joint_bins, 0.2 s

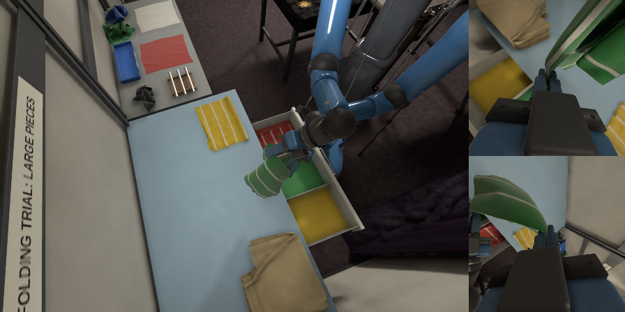R joints -34 39 79 -43 -105 -41, 641 -19 1184, 45 -50 -74, 69 -34 64, 6. L joints -32 4 89 -41 -57 56, 579 48 984, 78 16 -61, 21 -98 1, 10. Torso joints 835. Base. Camera 923 110 1826, -28 -30 -91, -67 74 -4

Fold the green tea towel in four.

134 120 143 130 126 120 0 136 122 137 155 145 92 16 128 128 128 128
